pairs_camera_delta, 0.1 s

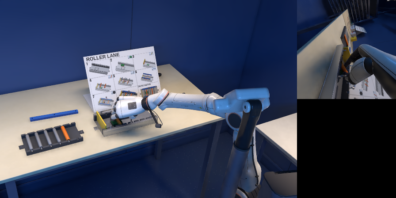R -160 100 1679, -45 31 84, -89 -2 -46, 8, tips 16 45 176, 23 85 178, 9 64 89, -13 61 80, -32 60 72. Base. Camera 1054, 7 -83 -55

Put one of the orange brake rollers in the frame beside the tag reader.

position x=+2 y=-4 z=-2 grip=+2 thumb thumb_x=+1 thumb_y=-2 thumb_z=+0 index index_x=+0 index_y=+0 index_z=+0 middle middle_x=+0 middle_y=+0 middle_z=+0 ring ring_x=-1 ring_y=+0 ring_z=+0 little little_x=+1 little_y=+0 little_z=+0 | base forward=+0 left=+0 turn_left=+0.0
